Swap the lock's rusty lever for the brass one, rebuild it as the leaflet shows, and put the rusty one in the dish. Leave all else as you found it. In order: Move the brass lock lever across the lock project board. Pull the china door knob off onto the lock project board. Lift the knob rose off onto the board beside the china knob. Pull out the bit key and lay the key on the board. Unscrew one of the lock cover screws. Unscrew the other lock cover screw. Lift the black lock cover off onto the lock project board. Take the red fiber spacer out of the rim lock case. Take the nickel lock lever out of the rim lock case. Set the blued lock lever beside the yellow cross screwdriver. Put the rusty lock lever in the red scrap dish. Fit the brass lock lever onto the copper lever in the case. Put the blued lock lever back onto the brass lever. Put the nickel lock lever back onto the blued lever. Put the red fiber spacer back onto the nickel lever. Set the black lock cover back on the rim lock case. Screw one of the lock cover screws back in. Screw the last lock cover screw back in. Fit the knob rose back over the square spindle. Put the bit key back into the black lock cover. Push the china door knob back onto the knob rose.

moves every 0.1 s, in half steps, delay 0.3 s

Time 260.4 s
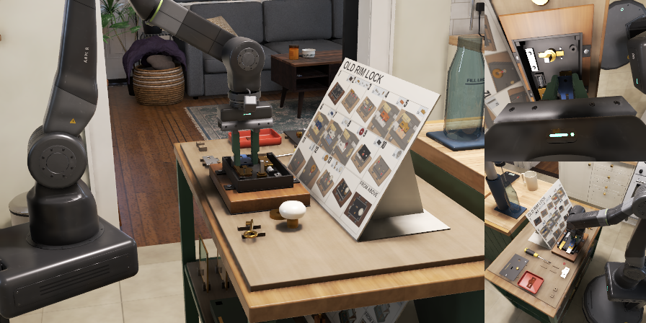C518 R499617594500600500402500478028e427501590

hold
hold
R498500501
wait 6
R498506501500502500500
R498514501
R498514501
R497512500
R497510500
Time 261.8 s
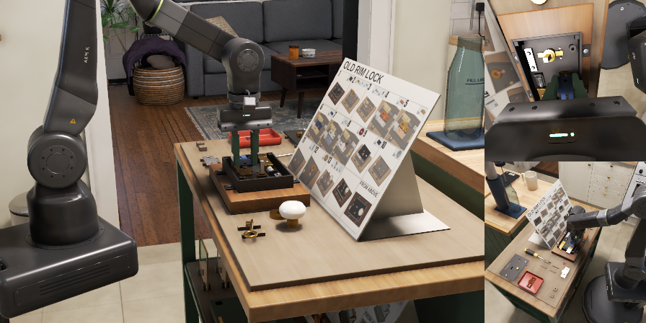C518 R499619594500600500402500479028e428501590

R499510498
R500510500
R498508501
R498504501
hold
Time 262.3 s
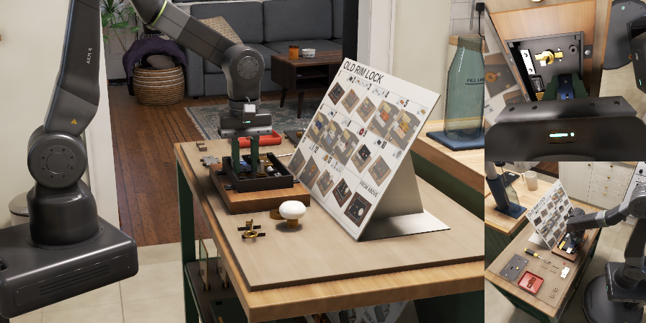C518 R499622594500600500402500479028e430502591

hold
R499500498500500500510
R499500498500500500505
hold
hold
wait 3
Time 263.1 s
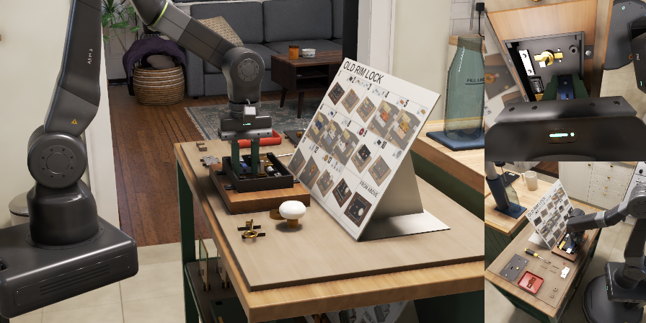C518 R499623594500600500402500479038e431502591

hold
R498478501
R497460505
R484458530
R472468556500500500504
R462482575
R458494583
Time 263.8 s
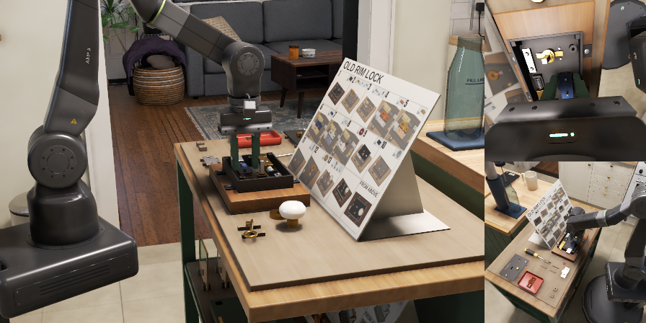C518 R499617595500600500402500479033e426500590

R458498586
R458500586
R457502588501498502500
R458506586
R463520577
